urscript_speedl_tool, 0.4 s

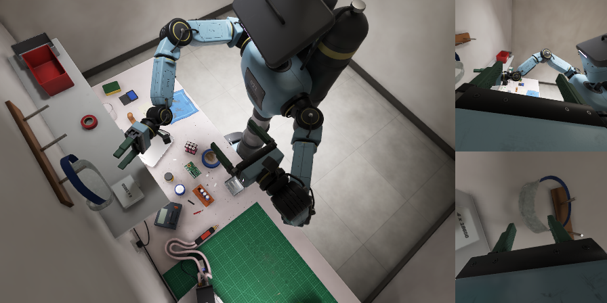R -268 819 322, -47 -14 -87, 8 -99 11, 66. L 67 610 313, -60 7 80, 80 6 60, 110. Camera 2213, 8 91 40, 100 -8 0

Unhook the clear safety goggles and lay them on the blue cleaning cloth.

speedl(in_tool([-0.008, -0.011, -0.001, -0.02, -0.05, 0.04]), a=5) # right
rq_move(103) # right
speedl(in_tool([0.000, 0.000, 0.000, 0.00, 0.00, 0.00]), a=5) # left
rq_move(0) # left
